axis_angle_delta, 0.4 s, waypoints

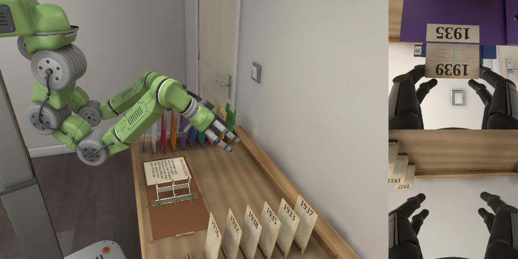R 490 -449 277, 70 -26 -67, 35 94 0, 106, tips 18 -61 146, 18 61 147, -18 61 147, -18 -61 147. L 655 -68 214, 79 -28 -55, 33 94 0, 75, tips 18 48 147, 18 -43 147, -18 -41 147, -18 40 147. Base. Camera -48 -1060 719, 50 73 -46, 82 -57 -1

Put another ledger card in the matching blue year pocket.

right position: 0.0 0.0 0.0; gripper: 9.6; thumb: 0.0 0.6 0.1; index: 0.0 -0.4 0.0; middle: 0.0 -0.4 0.0; ring: 0.0 0.5 0.0
left position: 0.0 0.0 0.0; gripper: 7.6; thumb: 0.0 0.1 0.0; index: 0.0 -0.1 0.0; middle: 0.0 0.0 0.0; ring: 0.0 0.0 0.0
base: 0.0 0.0 0.0
